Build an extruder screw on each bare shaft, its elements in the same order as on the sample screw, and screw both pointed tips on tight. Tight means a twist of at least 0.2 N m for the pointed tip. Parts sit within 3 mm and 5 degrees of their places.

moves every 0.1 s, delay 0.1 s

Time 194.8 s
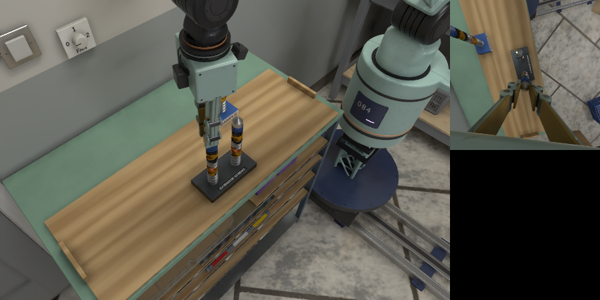C554 R493657374499600499538500407026e579518434

R502506501
R500506500
R500505500
R500505500
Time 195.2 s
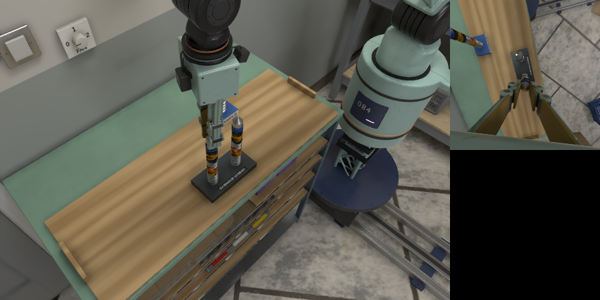C554 R494659374500600500538500407026e579518434

R500503500
hold
hold
R500502500500516500500
R500501500500533500500
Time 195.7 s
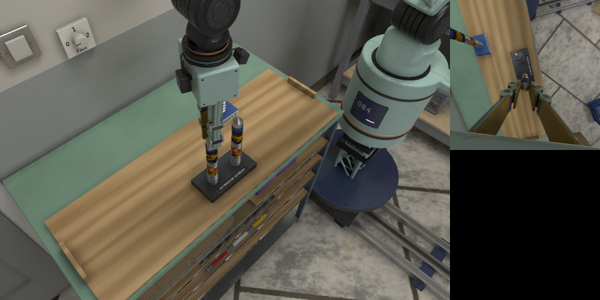C554 R494660374500600500538500407026e578518434

R500501500500541500500
R500501500500542500500
R500501500500541500500
R500501500500541500500
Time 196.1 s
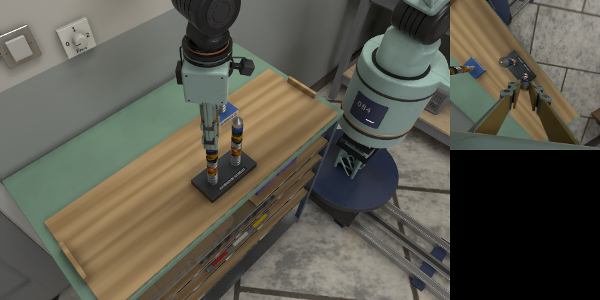C554 R494660374500600500485500401026e578518434

R500501500500541500500
R500501500500541500500
R500501500500541500500
R500501500500541500500
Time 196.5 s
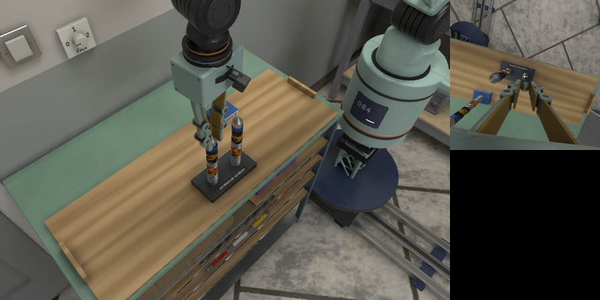C554 R494660374500600500431500428026e578518434

R500501500500541500500
R500501500500541500500
R500501500500541500500
R500501500500540500500
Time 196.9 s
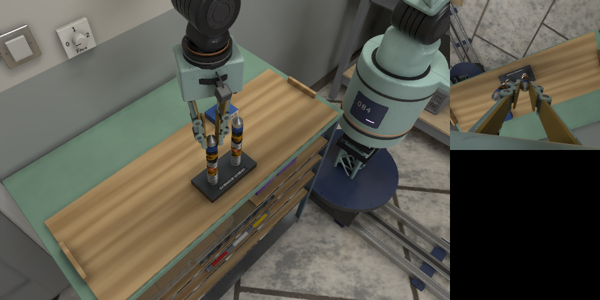C554 R494660374500600500402500481026e578518434

R500501500500540500500
R500501500500541500500
R500501500500541500500
R500501500500541500500
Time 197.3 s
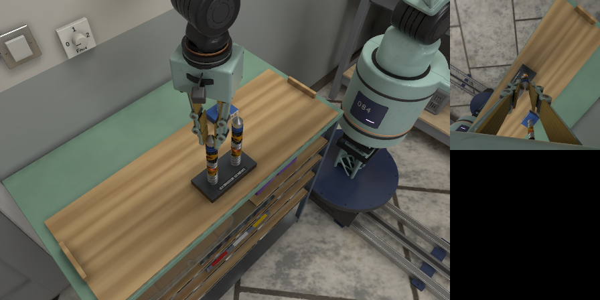C554 R494660374500600500408500540026e578519434

R500501500500541500500
R501501500500541500500
R501501500500541500500
R501501500500541500500
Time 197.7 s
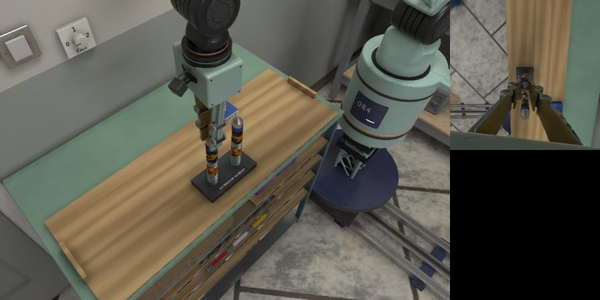C554 R493660374500600500448500585026e578518434

R500501500500541500500
R500501500500541500500
R500501500500541500500
R501501500500540500500
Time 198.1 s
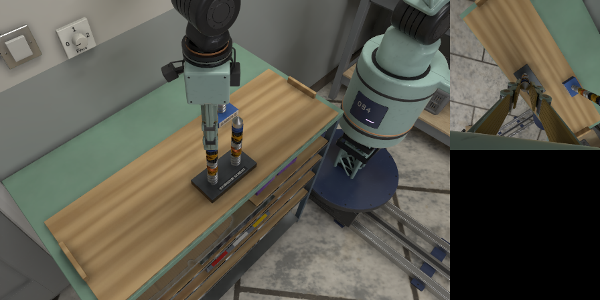C554 R493660374500600500507500600026e578518434

R501501500500541500500
R500501500500541500500
R500501500500541499500
R500501500500541500500
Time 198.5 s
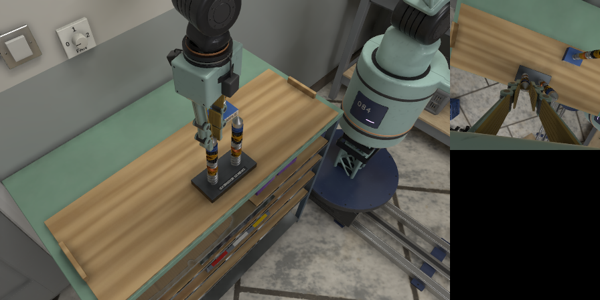C554 R493660374499600500562500578026e578518434

R500501500500541500500
R500501500500541500500
R500500500500541500500
R500500500500541500500
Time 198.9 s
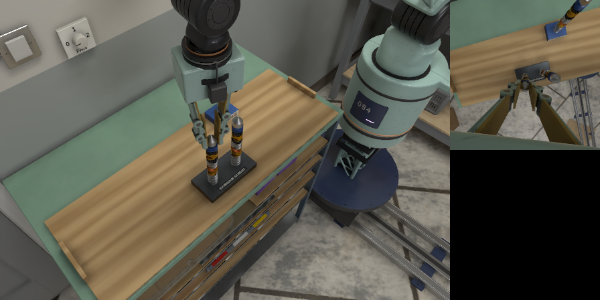C554 R494660374500600500596500528026e578519433

R500500500500541500500
R500500500500541500500
R500500500500541500500
R500500500500535500500
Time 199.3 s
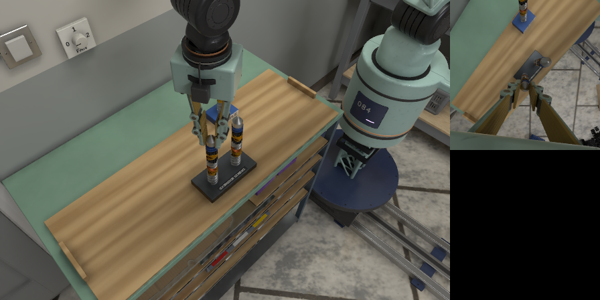C554 R494660374500600500595500468026e578519433

R500500500500520500500
hold
hold
R500500500500500500510
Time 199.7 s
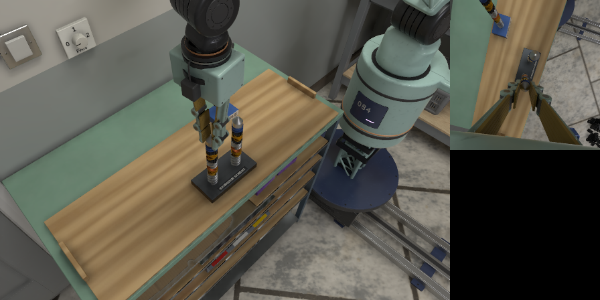C554 R494660374500600500579500439026e578519433

R500500500500500500509
hold
hold
hold
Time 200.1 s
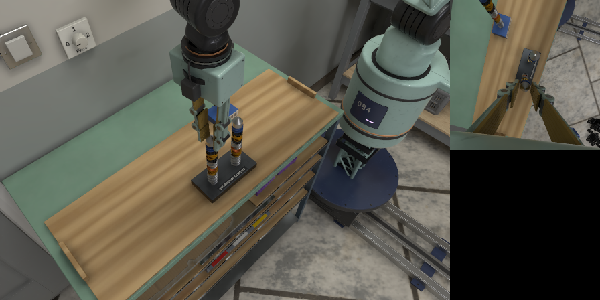C554 R494660374500600500579500439035e578519433

R500501500500488500500
R500501500500472500500
R500501500500461500500
R500500500500459500500
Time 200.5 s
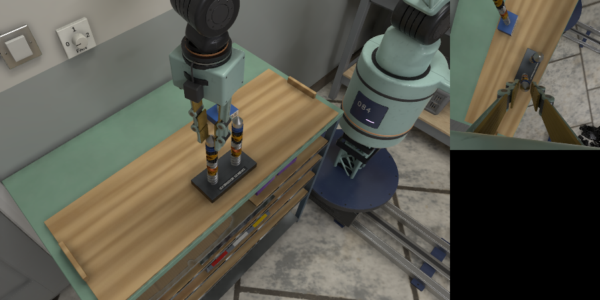C554 R494661374500600500589500455035e578519433

R500500500500459500500
R500500500500459500500
R500500500500459500500
R500500500500459500500
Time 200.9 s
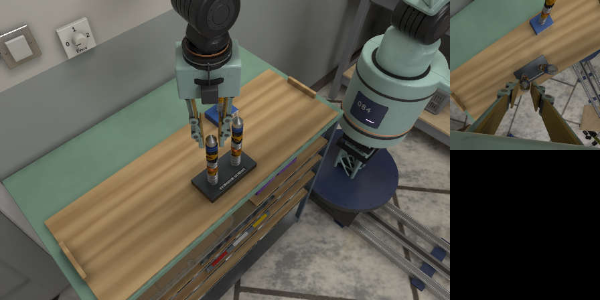C554 R494661374500600500599500515035e578519433

R500500500500459500500
R500500500500459500500
R500500500500459500500
R500500500500459499500
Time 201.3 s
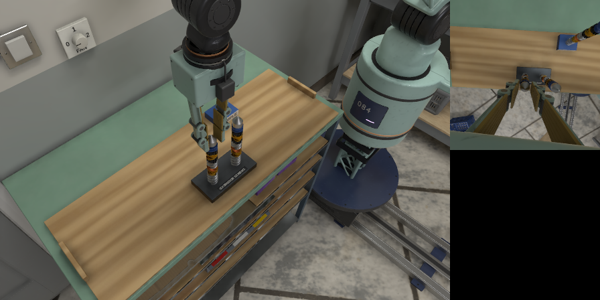C554 R494661374500600500572500569035e578519433

R500500500500459499500
R500500500500460500500
R500500500500459500500
R500500500500459500500
